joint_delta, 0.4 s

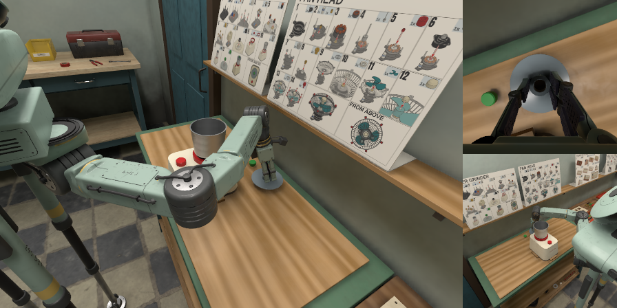R joints 55 96 -87 97 -98 84 62, 814 -82 58, 26 -9 -96, -34 -94 -1, 36. Torso joints 618. Base. Camera 365 -591 615, 40 71 -58, 88 -47 3

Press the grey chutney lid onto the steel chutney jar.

R560534565583537535549490 T499 B500500500
